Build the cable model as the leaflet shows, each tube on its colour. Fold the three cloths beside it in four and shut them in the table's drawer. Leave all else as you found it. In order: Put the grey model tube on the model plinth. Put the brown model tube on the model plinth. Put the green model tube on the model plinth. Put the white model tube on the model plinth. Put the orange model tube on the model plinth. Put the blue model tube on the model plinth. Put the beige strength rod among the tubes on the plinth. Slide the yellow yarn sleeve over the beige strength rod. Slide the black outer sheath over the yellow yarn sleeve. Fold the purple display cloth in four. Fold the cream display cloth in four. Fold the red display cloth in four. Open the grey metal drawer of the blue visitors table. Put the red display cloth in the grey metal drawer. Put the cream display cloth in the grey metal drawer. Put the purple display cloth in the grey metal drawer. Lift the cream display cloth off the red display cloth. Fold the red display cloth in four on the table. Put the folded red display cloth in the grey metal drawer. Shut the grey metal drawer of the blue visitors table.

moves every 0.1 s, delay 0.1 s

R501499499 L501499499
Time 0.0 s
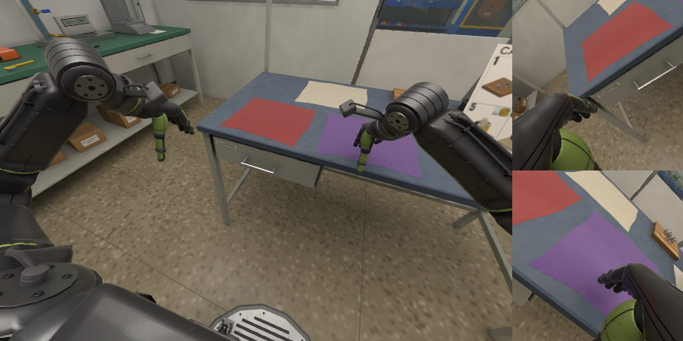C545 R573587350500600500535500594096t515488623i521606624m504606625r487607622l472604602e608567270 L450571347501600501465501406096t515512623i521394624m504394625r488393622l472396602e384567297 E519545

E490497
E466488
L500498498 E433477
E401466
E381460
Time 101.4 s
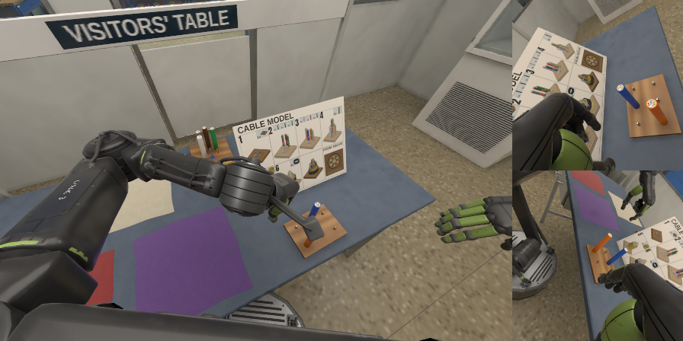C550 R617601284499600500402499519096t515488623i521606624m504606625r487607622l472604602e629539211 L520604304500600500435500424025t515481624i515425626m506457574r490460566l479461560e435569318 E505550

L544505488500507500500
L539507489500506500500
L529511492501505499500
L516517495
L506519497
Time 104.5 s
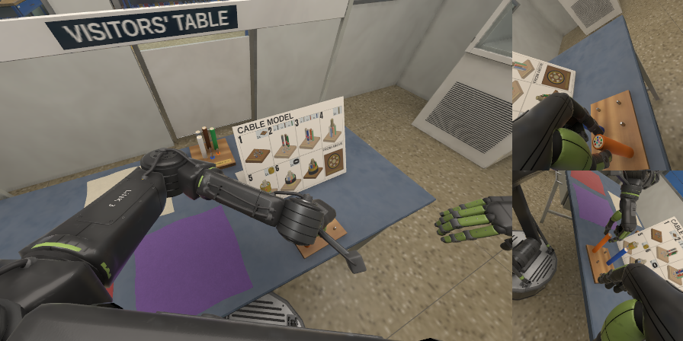C550 R616601284499600500402499519096t515488623i521606624m504606625r487607622l472604602e629539211 L539622299500600500428500431008t515470625i515438626m507457574r490460566l479461560e450579315 E505550

Lt501493498i501507498m500500498r500500498l500499499
Lt502488497i502511496m500500497r500500497l501500497
Lt502488496i502511496r500500497
Lt501487496i502512496m500500497r500500497l501499497
Li502512496m500500497r500500497l501499497
Li502513496m500500497r500500497
Lt501487497m500500497r500500497l500500498
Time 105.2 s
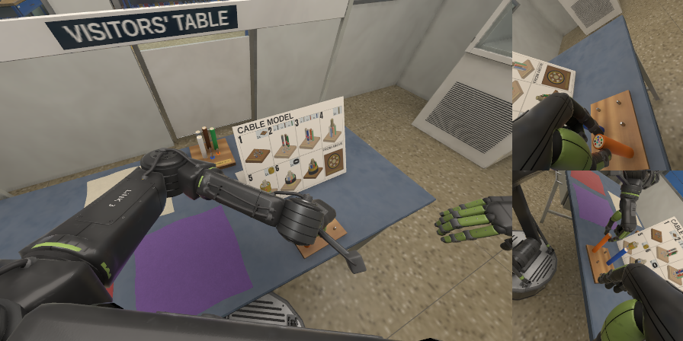C550 R616601284499600500402499519096t515488623i521606624m504606625r487607622l472604602e629538211 L539622299500600500428500431006t515469624i516439625m507456569r490460561l479460555e450579315 E505550

Lm500500497r500500497l500500498
Lt501486496i502514495m500500497l500500498
L499498499m500500497r500499498l500499498
L499495500t501485495m500500497
L499491500t502485495i503515495r500499499
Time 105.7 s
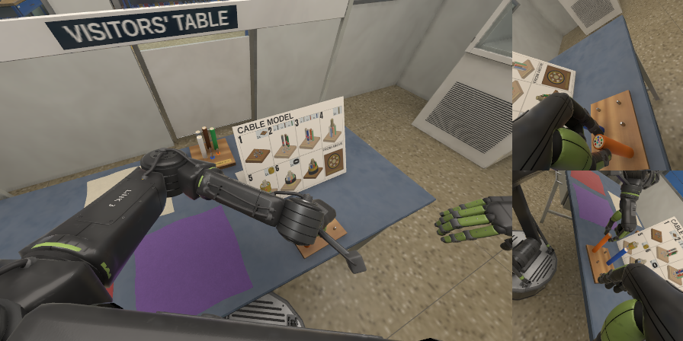C550 R616601284499600500402499519096t515488623i521606624m504606625r487607622l472604602e629538211 L539621299500600500428500431006t515469624i516439625m507456565r490459558l479459552e450579315 E505550

L499486499m500499498r499499499l500499499
L499481499t502484495
L499476499i502516494r499499499
L499471499r500499499
L499467499r500498499e506480505
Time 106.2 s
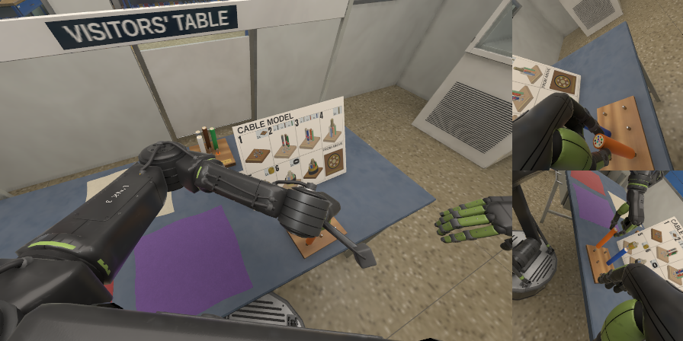C550 R616601284499600500402499519096t515488623i521606624m504606625r487607622l472604602e629538211 L539611299500600500428500431006t515469624i516439625m507455563r490458556l478458551e452574317 E505550

L496465501e503478505
L483471504500497500500e490483505
L468480508500494500500
L458490511500493500500
L454496512500492500500
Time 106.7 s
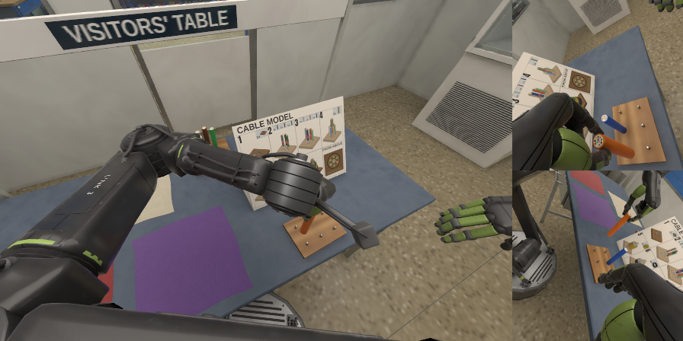C550 R616601284499600500402499519096t515488623i521606624m504606625r487607622l472604602e629538211 L527598302500600500433500426006t515469624i516439625m507455563r490457556l478458551e442566319 E505550

L454499512500492500500
L455499512500492500500
L456498514500492500500
L456497517500493501500
L457496520500494501500e453493484
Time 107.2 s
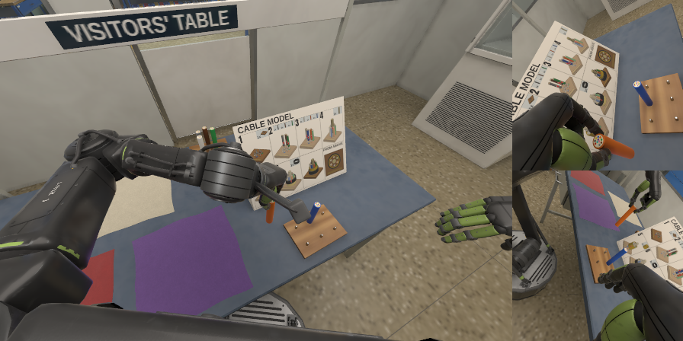C550 R617601284499600500402499519096t515488623i521606624m504606625r487607622l472604602e629538211 L504598311501600500444500417006t515469624i516439625m507455563r490457556l478458551e418567314 E505550

L458495522500495500500e453491480
L460493524
L461492526
L463492528
L464492530
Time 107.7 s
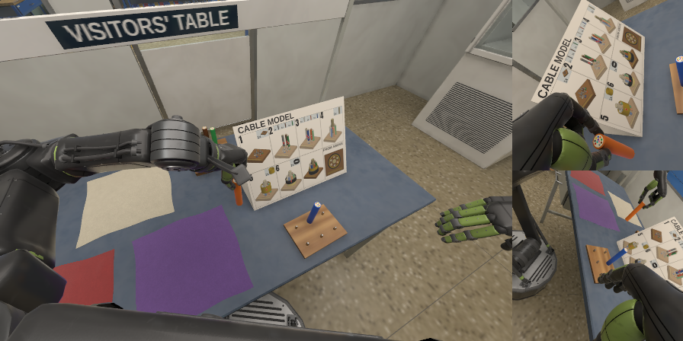C550 R617601284499600500402499519096t515488623i521606624m504606625r487607622l472604602e629539211 L484595325500600500448500415006t515469624i516439625m507455563r490457556l478458551e395563302 E505550

L465491531
L466490531501501500500
L467490532
L467490533
L469491534
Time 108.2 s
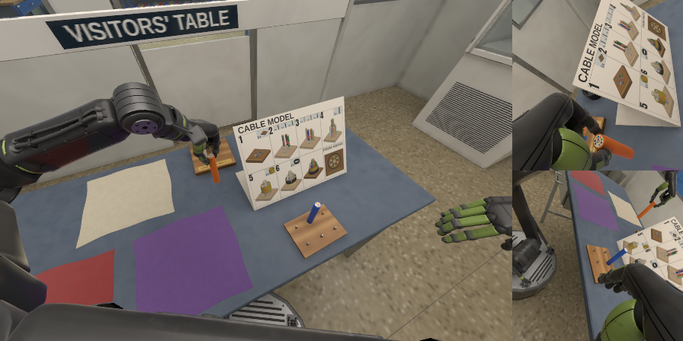C550 R617601284499600500402499519096t515488623i521606624m504606625r487607622l472604602e629539211 L466590343500600500447500415006t515469624i516439625m507455563r490457556l478458551e384560292 E505550

L471491536
L475492539500502500500
L480493541500503500500e507496509
L487494543501506500500
L493495544501508500500
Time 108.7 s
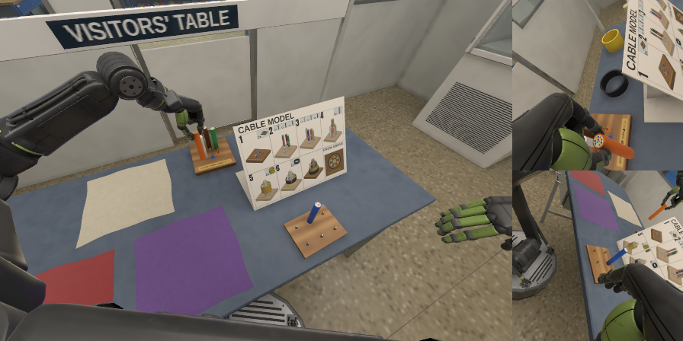C550 R617601284499600500402499519096t515488623i521606624m504606625r487607622l472604602e629539211 L455586365500600500442500418006t515469624i516439625m507455563r490457556l478458551e387559295 E505550

L500496544501509500500
L504497544501510500500
L507497541501509500500
L507497537501507500500
L507498532501507501500
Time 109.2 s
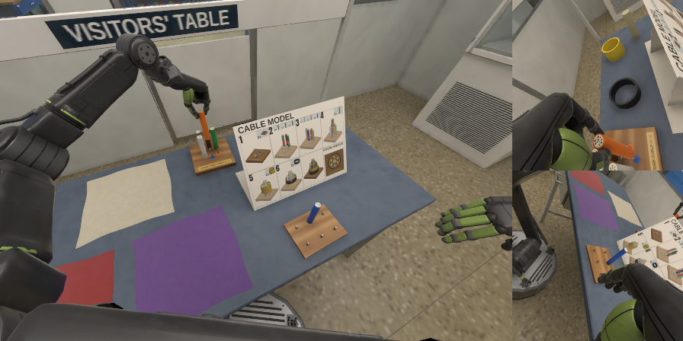C550 R617601283499600500402499519096t515488623i521606624m504606625r487607622l472604602e629538211 L458585387501600500430500429006t515469624i516439625m507455563r490457556l478458551e404558308 E505550

L506498527501506501500
L504502521501504500500
L502505514501503500500
L501507507
L500507502
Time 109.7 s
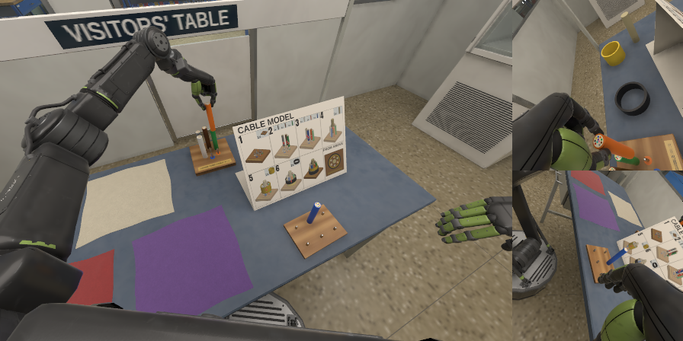C550 R617601283499600500402499519096t515488623i521606624m504606625r487607622l472604602e629538211 L460587398500600500424500435006t515469624i516439625m507455563r490457556l478458551e416556315 E505550

hold
hold
L499499499
Lt503484495
hold
hold
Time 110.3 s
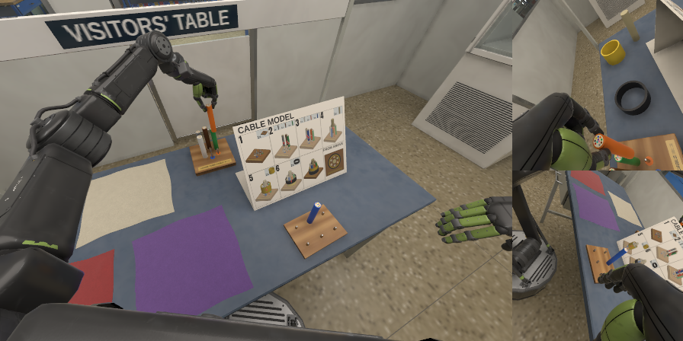C550 R617601283499600500402499519096t515488623i521606624m504606625r487607622l472604602e629538211 L460588398500600501425500434006t516469624i516439625m507455563r490457556l478458551e416557315 E505550

L499502498
L499507498
L498512499
L498516499
L498520498499501500500e500507499
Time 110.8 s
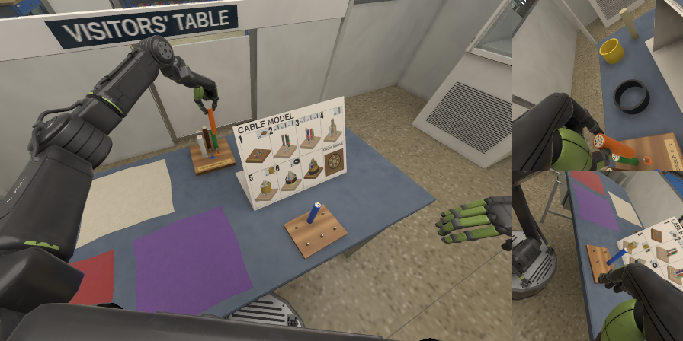C550 R617601283499600500402499519096t515488623i521606624m504606625r487607622l472604602e629538211 L460592398500600500425500434006t516469624i516439625m507455563r490457556l478458551e416560314 E505550

L499523498e500508498
L499522498
L499520498
L499516499
L499513499
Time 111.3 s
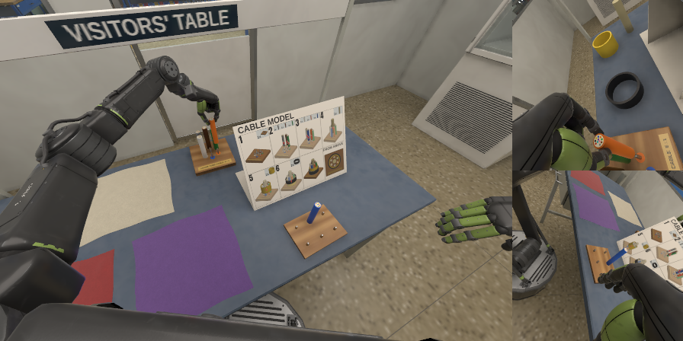C550 R617601283499600500402499519096t515488623i521606624m504606625r487607622l472604602e629538211 L460604398500600499424500435006t516469624i516439625m507455563r490457556l478458551e416564313 E505550

L499509499
L499506499
L499503499
hold
hold
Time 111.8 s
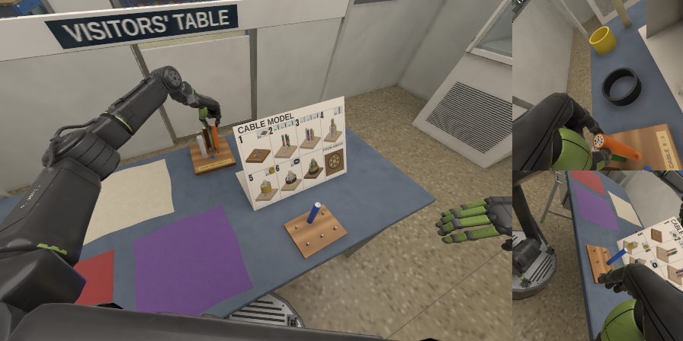C550 R617601283499600500402499519096t515488623i521606624m504606625r487607622l472604602e629538211 L460608398500600499424500435006t516469624i516439625m507455563r490457556l478458551e416566313 E505550

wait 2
L498500499
L498501499
L498503499
L498504499
L499504498501500500500
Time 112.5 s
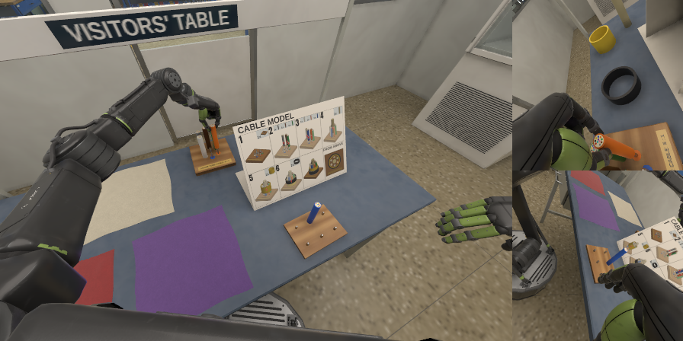C550 R617601283499600500402499519096t515488623i521606624m504606625r487607622l472604602e629538211 L460610398500600499424500435006t516469624i516439625m507455563r490457556l478458551e416567313 E505550

L499504498
L499504499
L499503499
L499503499t501484495
L499504499
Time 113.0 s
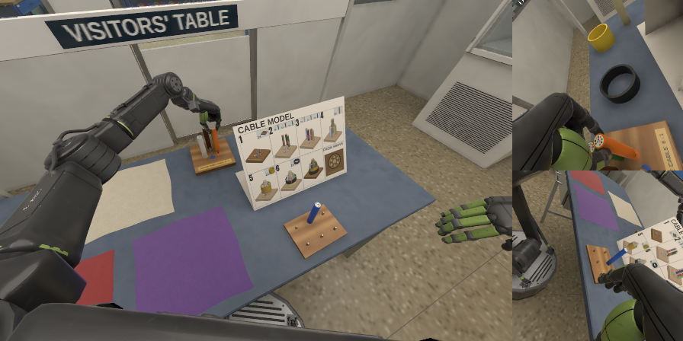C550 R617601283499600500402499519096t515488623i521606624m504606625r487607622l472604602e629538211 L460612398500600500424500435006t516469624i516439625m507455563r490457556l478458551e416568313 E505550

L499504499
L499504499
L499504499
L499504499
L499503499
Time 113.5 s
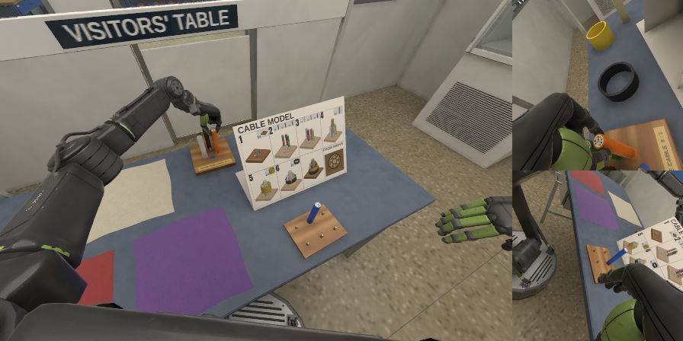C550 R617601283499600500402499519096t515488623i521606624m504606625r487607622l472604602e629538211 L460615398500600500424500435006t516469624i516439625m507455563r490457556l478458551e416569313 E505550

L499503499
L499503499
L499504498
L499504498
L499503499
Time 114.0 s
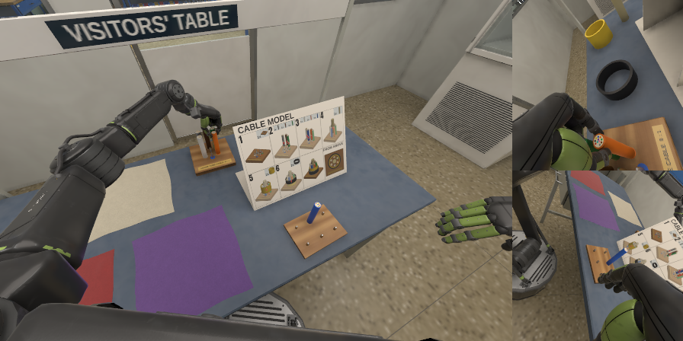C550 R617601283499600500402499519096t515488623i521606624m504606625r487607622l472604602e629538211 L460618398500600500424500435006t516469624i516439625m507455563r490457556l478458551e416571312 E505550

L499503499
L499503499
L499499499
hold
hold
